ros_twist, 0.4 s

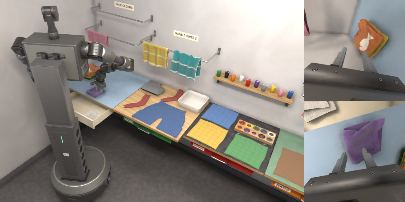R 416 -135 842, 23 22 -95, 47 82 31, 45. L 632 83 1006, 85 -14 -50, -49 13 -86, 45. Base. Camera -1396 -762 2112, 80 6 -60, 9 -100 3

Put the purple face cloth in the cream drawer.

right_twist: {linear: {x: -0.001, y: -0.008, z: -0.052}, angular: {x: 0.00, y: 0.00, z: 0.00}}
right_gripper: {position: 0.045}
left_twist: {linear: {x: 0.000, y: 0.000, z: 0.000}, angular: {x: 0.00, y: 0.00, z: 0.00}}
left_gripper: {position: 0.045}
cmd_vel: {linear: {x: 0.000, y: 0.000}, angular: {z: 0.000}}
